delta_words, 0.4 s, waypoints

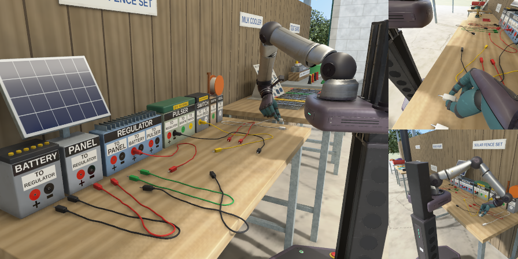R 412 355 1446, 47 82 -32, -56 0 -83, 2, tips 15 33 124, 16 58 126, 7 44 67, -9 41 59, -21 40 54. Base. Camera 425, 0 27 96, 100 0 0

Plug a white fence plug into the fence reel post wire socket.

R up 53 away 3 cw 20 close 2t501510497i502490497m500500497r499501498l500501498 B500500500
